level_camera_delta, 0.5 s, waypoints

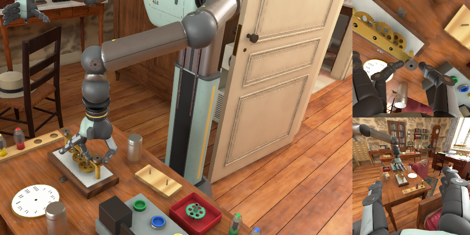R -535 434 1332, 35 7 -93, -93 -8 -35, 126, tips 0 -75 145, 23 74 147, 0 74 147, -23 74 147. L -171 674 829, 0 100 0, 98 0 -21, 32, tips 0 25 145, 23 -103 129, 0 -24 147, -23 -103 129. Base. Camera 791, 5 52 85, 99 -10 0

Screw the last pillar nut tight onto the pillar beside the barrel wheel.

R500500500 L500500501501374499500t500500500i500500500m500500500r500500499 B500500500
